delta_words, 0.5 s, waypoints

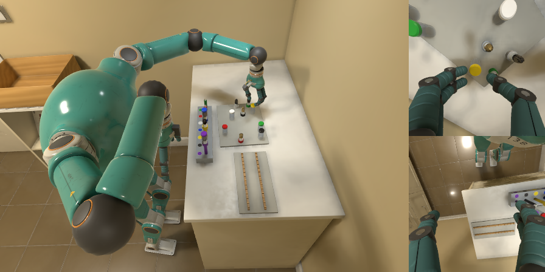R -147 592 450, 0 100 0, 10 0 100, 126, tips 0 -75 146, 12 74 147, -12 74 147. L 178 780 906, 0 100 1, -67 -1 75, 32, tips 0 25 145, 12 -24 147, -12 -24 147. Base. Camera 1670, -6 75 66, 100 7 0

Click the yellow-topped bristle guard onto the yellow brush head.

R right 0 L down 28 near 3 tipaway 0 open 1t500500500i500499500m500500499 B500500500
